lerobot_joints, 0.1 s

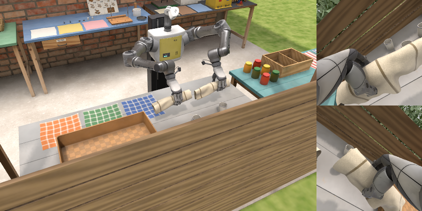R joints 86 60 -65 64 -101 68 -156, 794 -294 199, 0 0 -100, 100 1 0, 52, tips 13 15 134, 24 85 135, 6 81 141, -12 85 131. L joints 115 37 -111 62 -79 53 -130, 781 40 198, 0 1 -100, -100 0 0, 54, tips 11 -5 134, 25 -76 136, 7 -76 136, -11 -77 132. Torso joints 565. Base. Camera 1928 -947 1188, -71 33 -62, 41 91 0
{"right_j1.pos": 85.7, "right_j2.pos": 60.3, "right_j3.pos": -65.3, "right_j4.pos": 64.5, "right_j5.pos": -100.8, "right_j6.pos": 67.5, "right_j7.pos": -156.1, "right_grip.pos": 50, "right_thumb_x.pos": 12.8, "right_thumb_y.pos": 15.3, "right_thumb_z.pos": 134.0, "right_index_x.pos": 23.7, "right_index_y.pos": 85.2, "right_index_z.pos": 135.3, "right_middle_x.pos": 6.2, "right_middle_y.pos": 81.0, "right_middle_z.pos": 141.4, "right_ring_x.pos": -11.9, "right_ring_y.pos": 84.8, "right_ring_z.pos": 131.5, "left_j1.pos": 115.1, "left_j2.pos": 36.6, "left_j3.pos": -110.6, "left_j4.pos": 62.4, "left_j5.pos": -78.6, "left_j6.pos": 53.1, "left_j7.pos": -130.2, "left_grip.pos": 52, "left_thumb_x.pos": 11.2, "left_thumb_y.pos": -5.4, "left_thumb_z.pos": 133.6, "left_index_x.pos": 25.2, "left_index_y.pos": -76.1, "left_index_z.pos": 136.2, "left_middle_x.pos": 6.9, "left_middle_y.pos": -75.6, "left_middle_z.pos": 136.4, "left_ring_x.pos": -11.5, "left_ring_y.pos": -76.8, "left_ring_z.pos": 132.0, "t1.pos": 565.2, "forward.pos": 0.0, "left.pos": 0.0, "turn_left.pos": 0.0}

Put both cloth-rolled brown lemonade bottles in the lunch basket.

{"right_j1.pos": 85.8, "right_j2.pos": 60.3, "right_j3.pos": -65.3, "right_j4.pos": 64.6, "right_j5.pos": -100.8, "right_j6.pos": 67.7, "right_j7.pos": -156.1, "right_grip.pos": 36, "right_thumb_x.pos": 17.9, "right_thumb_y.pos": 57.6, "right_thumb_z.pos": 121.9, "right_index_x.pos": 24.0, "right_index_y.pos": 75.0, "right_index_z.pos": 134.0, "right_middle_x.pos": 5.5, "right_middle_y.pos": 46.1, "right_middle_z.pos": 129.2, "right_ring_x.pos": -11.5, "right_ring_y.pos": 80.2, "right_ring_z.pos": 131.1, "left_j1.pos": 115.2, "left_j2.pos": 36.7, "left_j3.pos": -110.5, "left_j4.pos": 62.5, "left_j5.pos": -78.5, "left_j6.pos": 53.3, "left_j7.pos": -130.3, "left_grip.pos": 38, "left_thumb_x.pos": 15.2, "left_thumb_y.pos": -47.4, "left_thumb_z.pos": 126.6, "left_index_x.pos": 22.5, "left_index_y.pos": -52.7, "left_index_z.pos": 128.8, "left_middle_x.pos": 6.3, "left_middle_y.pos": -60.5, "left_middle_z.pos": 131.2, "left_ring_x.pos": -11.5, "left_ring_y.pos": -70.0, "left_ring_z.pos": 129.7, "t1.pos": 565.5, "forward.pos": 1.6, "left.pos": -9.3, "turn_left.pos": 0.0}
